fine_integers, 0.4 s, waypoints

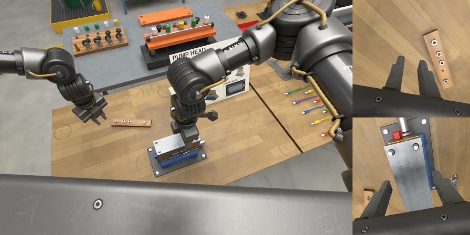R 361 -12 187, 0 1 -100, -92 -39 0, 68. L 441 342 137, -1 0 -100, 82 -57 -1, 23. Base. Head 3 60. Camera 116 4 751, 50 2 -87, 5 -100 0
36149,-1225,18705,-26158,17271,44,6783,44129,34250,13663,-27851,-14473,92,2327,0,0,0,497,10510

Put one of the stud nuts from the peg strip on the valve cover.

37067,-8564,22412,-26167,17310,-94,6783,49059,32774,7900,-27680,-14903,-38,2327,-11,0,6,490,10508
